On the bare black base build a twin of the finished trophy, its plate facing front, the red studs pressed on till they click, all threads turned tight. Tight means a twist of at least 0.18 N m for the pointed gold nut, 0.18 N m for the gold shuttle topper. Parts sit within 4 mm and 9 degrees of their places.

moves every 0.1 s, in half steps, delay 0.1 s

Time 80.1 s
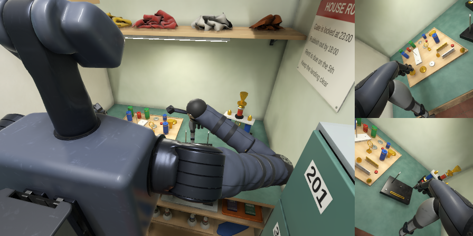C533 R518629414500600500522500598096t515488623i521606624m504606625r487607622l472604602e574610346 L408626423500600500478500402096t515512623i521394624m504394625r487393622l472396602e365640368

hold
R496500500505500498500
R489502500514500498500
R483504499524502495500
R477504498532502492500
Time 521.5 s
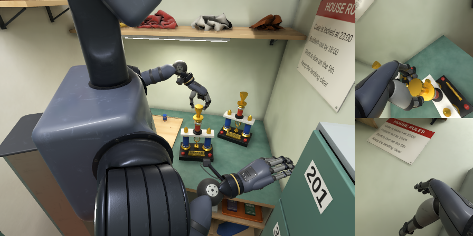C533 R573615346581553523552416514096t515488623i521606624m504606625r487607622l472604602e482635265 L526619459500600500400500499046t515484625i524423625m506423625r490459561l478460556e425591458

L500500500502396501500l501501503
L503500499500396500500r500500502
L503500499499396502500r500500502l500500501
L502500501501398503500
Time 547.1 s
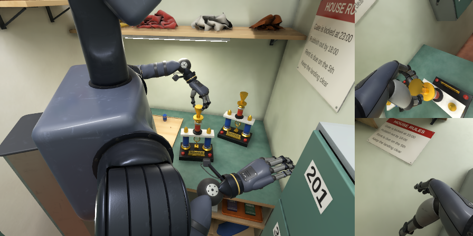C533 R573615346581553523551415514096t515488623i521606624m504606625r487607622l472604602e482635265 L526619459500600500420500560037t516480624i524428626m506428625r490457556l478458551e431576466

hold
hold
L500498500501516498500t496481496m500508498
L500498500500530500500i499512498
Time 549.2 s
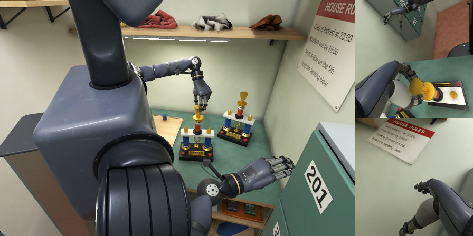C533 R574615346581553523552416514096t515488623i521606624m504606625r487607622l472604602e482636265 L526618459500600500462500592037t516480625i524427626m506428626r490457556l478458551e444580468

hold
hold
L496498498
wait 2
L496498498500508500500
L498498499500514500500
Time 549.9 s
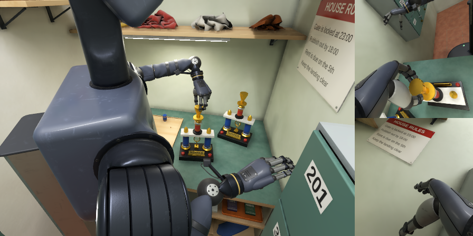C533 R574615346581554523552416514096t515488623i521606624m504606625r487607622l472604602e482636265 L526618459500600500463500593037t516480625i524427626m506428626r490457556l478458551e444580468

L498498499500516500500
L498498499500514500500
L498498499500510500500
hold
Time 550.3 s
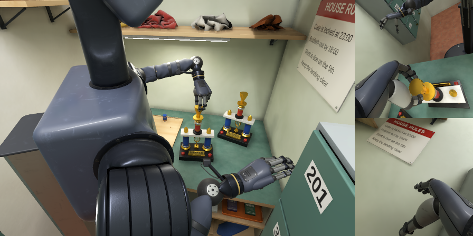C533 R574615346581554523552416514096t515488623i521606624m504606625r487607622l472604602e482636265 L526618459500600500471500596037t516480625i524427626m506428626r490457556l478458551e447582467

hold
Lt496493499i500505499m501503499
Lt501500500i500499500m500501500
Lt500501500i500498500m500498500
Lt499502500i500497500m500497500
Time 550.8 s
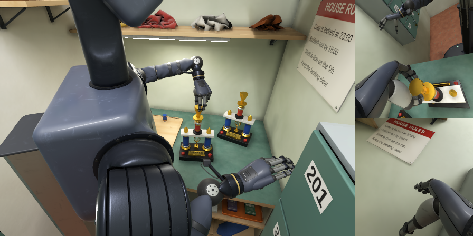C533 R574615346581554523552416514096t515488623i521606624m504606625r487607622l472604602e482636265 L526618459500600500471500596040t517481625i524426626m506427626r490457556l478458551e447582467

L498500499t499504500i500497500m500496500
Li500496500m500496500
Lm500498500r500501502l500501501
Lt499500500i500499500r500504504l500500503
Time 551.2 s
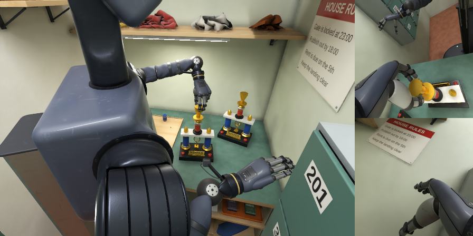C533 R573615346581553523551415514096t515488623i521606624m504606625r487607622l472604602e482636265 L526618459500600500472500596048t516485625i524421626m506422626r490457556l478458551e447582467

L500500500500490500500r500501505l500501504
L500500500500472500500i500501500r500501503l501503504
L498500499500460500500r500499504l501502505e456462505
L498498499500458500500m501500499e453442507
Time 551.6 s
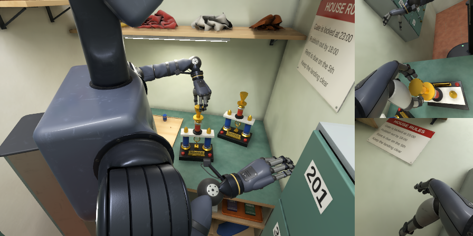C533 R574615346581553523552416514096t515488623i521606624m504606625r487607622l472604602e482635265 L526618459500600500456500590047t515484625i524422626m506422626r490459562l479461557e442578468

L498498499500458500500r500500503
L500500500500460500500l500500501e462444503
L503500497500460500500r500500502l500500501e469484495
L503500497500446500500r500501501e464538482
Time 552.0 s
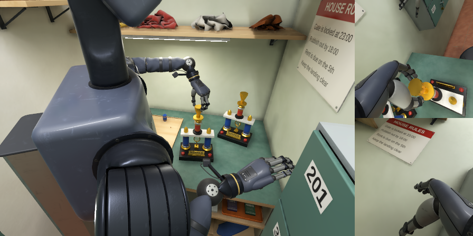C533 R573615346581553523551415514096t515488623i521606624m504606625r487607622l472604602e482635265 L526618459500600500430500572047t515484625i524422626m507422625r490459565l479461559e434568468

L500500500500432500500r500501501
L497500503500420500500
L497498501501412498500
L498500499500408500500
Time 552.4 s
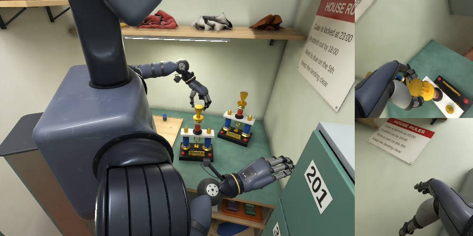C533 R573615346581553523551415514096t515488623i521606624m504606625r487607622l472604602e482635265 L525618459500600500402500522047t515484625i524422626m507422625r490460566l478461560e424580462

L501500498500408500500
L503500499502408501500
L503500499500406500500
L502498501500426500500
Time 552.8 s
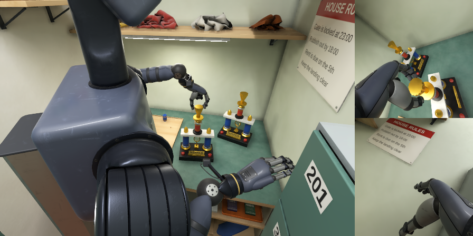C533 R573615346581553523551415514096t515488623i521606624m504606625r487607622l472604602e482635265 L526618459500600500411500455047t515484625i524422626m507422625r490460566l479461560e425581462

L502498501502464501500
L500500500
L498500499500500500500
hold
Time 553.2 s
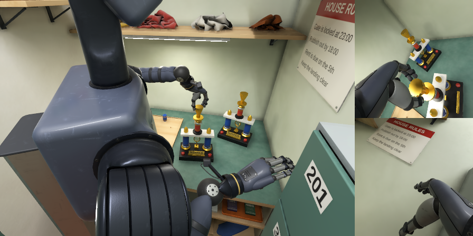C533 R573615346581553523552416514096t515488623i521606624m504606625r487607622l472604602e482635265 L526618459500600500419500441047t515484625i524422626m507422625r490460566l479461560e427579464

L500500500
hold
hold
L502502501
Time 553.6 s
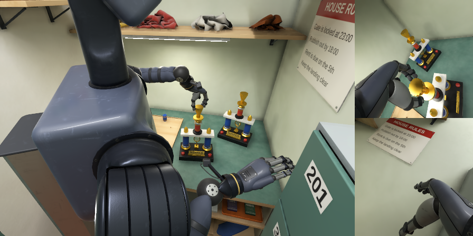C533 R573615346581553523552416514096t515488623i521606624m504606625r487607622l472604602e482635265 L526618459500600500419500441047t515484625i524422626m507422625r490460566l479461560e427579464

L502502501
hold
hold
Lt500494499i500506499m500505500
hold
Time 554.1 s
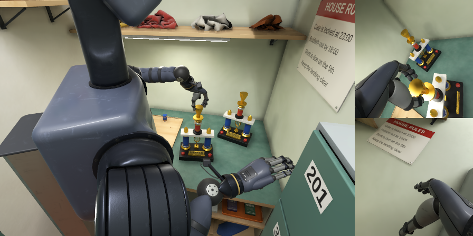C533 R573615346581553523551415514096t515488623i521606624m504606625r487607622l472604602e482635265 L526618459500600500419500441044t515483625i524424626m507423625r490460566l479461560e428579464

Lt500495500i500506500
Lt499500500i499500500m500499500
Lt500489498i499505499m499504499r500500499l500500499
Lt502477494i499510497m499510497r500500497l501500497
Lt503470492i499514497m499514496
Lm500512496r500500497l501499497
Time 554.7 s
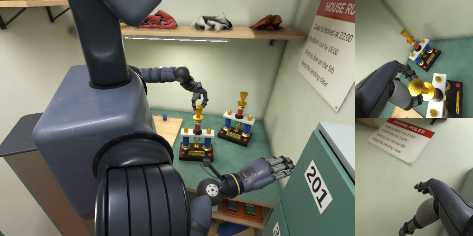C533 R573615346581553523551415514096t515488623i521606624m504606625r487607622l472604602e482635265 L526619459500600500419500441037t515480624i524428625m506428625r490460564l479461558e427579464

L502498501t502470491i498516496m500513496r500500497
Lt502471491i498515496r500500497l500500498
Lt502473493i498514497m500512497r500500497l500500498
Lt502474493i498513497m500511497l500500498
